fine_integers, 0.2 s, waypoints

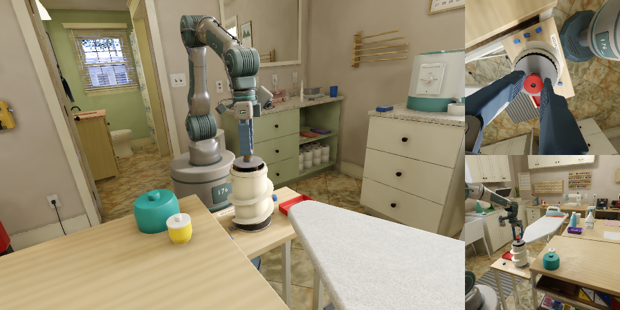R 468 -131 254, 0 0 -100, -61 79 0, 32. Camera 947 -611 481, -71 62 -34, 68 73 -9
46790,-13101,25374,10121,-29736,-47,3193

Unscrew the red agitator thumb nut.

46273,-13802,25309,17410,-26127,-57,2164
